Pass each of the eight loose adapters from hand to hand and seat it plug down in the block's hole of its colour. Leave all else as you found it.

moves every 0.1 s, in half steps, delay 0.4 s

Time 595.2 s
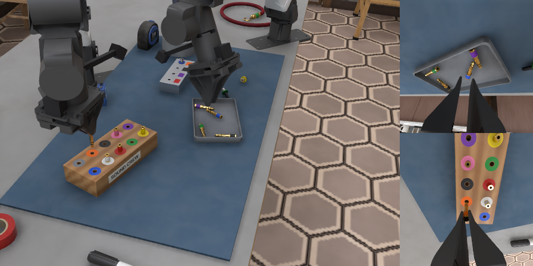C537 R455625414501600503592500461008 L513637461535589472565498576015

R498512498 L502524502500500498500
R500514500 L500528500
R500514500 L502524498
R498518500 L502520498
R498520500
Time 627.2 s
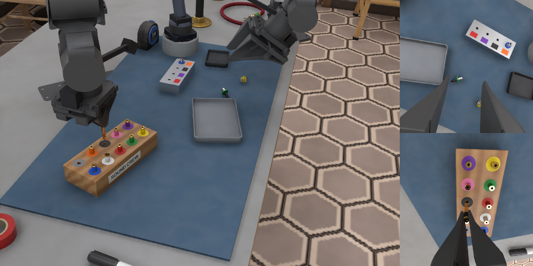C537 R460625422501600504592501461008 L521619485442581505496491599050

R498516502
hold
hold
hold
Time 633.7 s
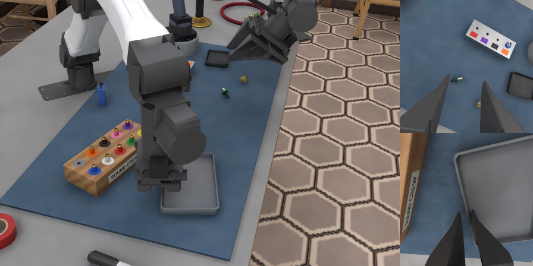C537 R487642403500600503600500497017 L521619485442581505496491599050

R467416558
R468434554
R476456540500498500500
R486476525
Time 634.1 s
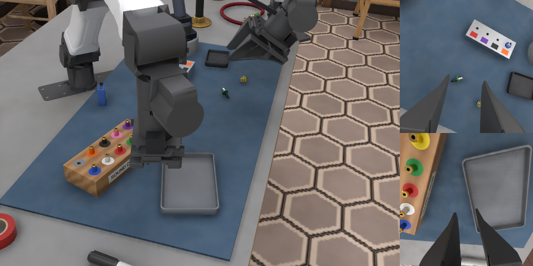C537 R484630406500600502600500497039 L521619485442581505496491599050

hold
hold
R500498500500500500500
hold
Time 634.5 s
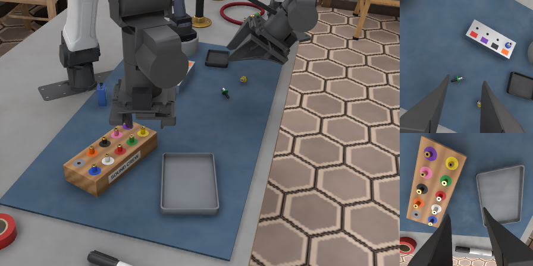C537 R479619415500600502600500498050 L521619485442581505496491599050

hold
R498500502
hold
hold
hold
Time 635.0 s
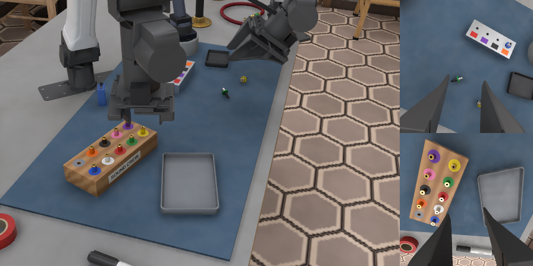C537 R479618415500600502600500498050 L521619485442581505496491599050

hold
hold
hold
hold
hold
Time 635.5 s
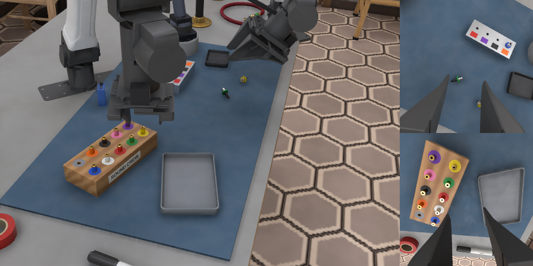C537 R479618416500600502600500498050 L521619485442581505496491599050

hold
hold
hold
hold
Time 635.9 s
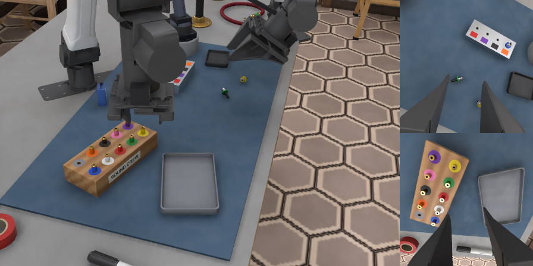C537 R479618416500600502600500498050 L521619485442581505496491599050

done
